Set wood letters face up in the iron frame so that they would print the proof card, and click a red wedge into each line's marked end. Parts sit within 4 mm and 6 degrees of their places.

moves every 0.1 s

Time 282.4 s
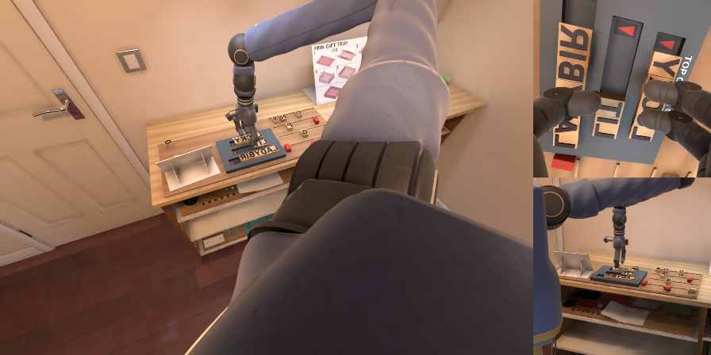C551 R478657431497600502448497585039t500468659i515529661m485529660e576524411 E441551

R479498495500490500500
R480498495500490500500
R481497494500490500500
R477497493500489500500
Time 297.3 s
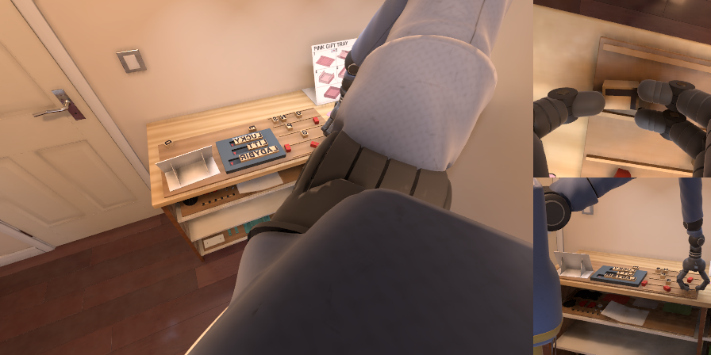C551 R582671453500600500414500450029t500472658i515523660m485524660e590490390 E441551

R501493498
R500485498t500503499
R498472498501499500500m500497500
R493465497501497500500e492479491
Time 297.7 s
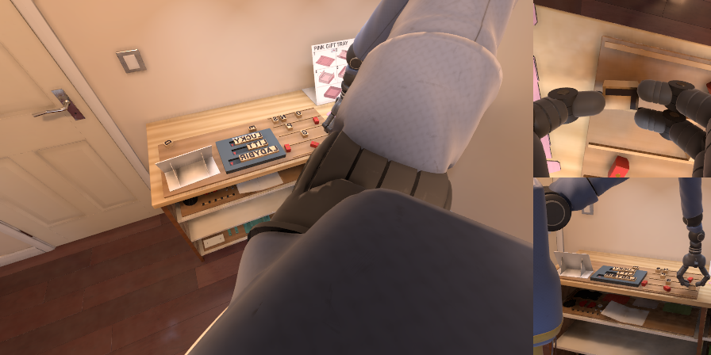C551 R581663452500600501414500449029t500472658i515523660m485523660e590485387 E441551

R480470494500492500500
R465482490499487500500
R450493488499482500500
R441498486500478500500
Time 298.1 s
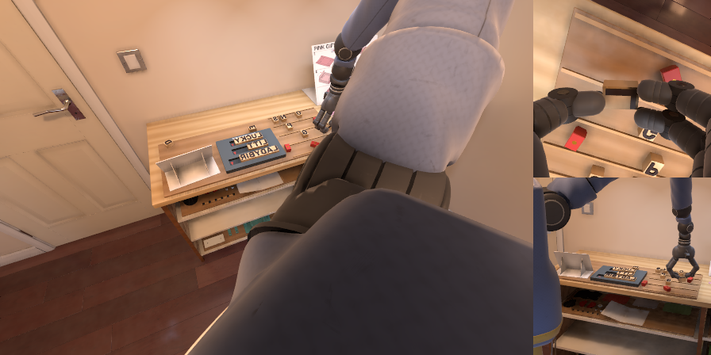C551 R564657449500600500427500431028t500472658i515523660m485523661e584477386 E441551

R435499484500476500500
R435498484500476500500
R435498483500476500500e475505516
R435498483500476500500e472506517
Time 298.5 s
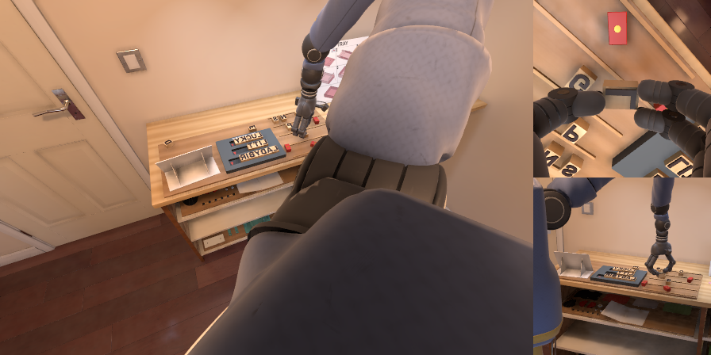C551 R537657442501600501456501410028t500472658i515523660m485523661e574476391 E441551

R436498484500476500500e474508516
R435499483500475501500e473510517
R436499483500475501500e470509517
R435498484500475501500e465509517
